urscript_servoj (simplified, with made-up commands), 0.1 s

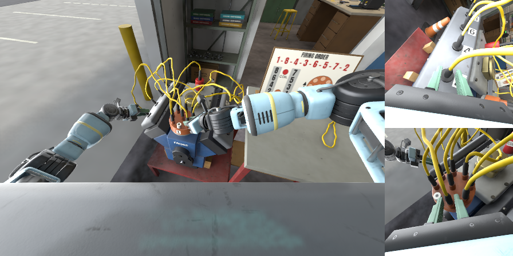R joints 103 25 -116 109 26 -38 80, 500 16 973, 56 54 -64, 69 -72 0, 26. L joints 57 32 -43 52 95 -40 -4, 669 286 861, 61 -54 -59, -3 -75 66, 32. Torso joints 500. Base. Head 0 52. Camera 112 0 1418, 62 0 -79, 0 -100 0
right: servoj([1.8033, 0.4389, -2.0332, 1.9041, 0.4469, -0.6552, 1.3900])
right: rq_move(195)
left: servoj([0.9940, 0.5664, -0.7590, 0.9104, 1.6514, -0.7059, -0.0642])
left: rq_move(181)
set_torso([0.500])
set_base([0.000, 0.000, 0.0000])
set_head([-0.0008, 0.9065])

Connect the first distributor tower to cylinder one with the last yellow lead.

right: servoj([1.8060, 0.4444, -2.0331, 1.9132, 0.4479, -0.6583, 1.3895])
left: servoj([0.9855, 0.5867, -0.7583, 0.9398, 1.6490, -0.7083, -0.0472])
set_base([0.000, 0.000, 0.0001])
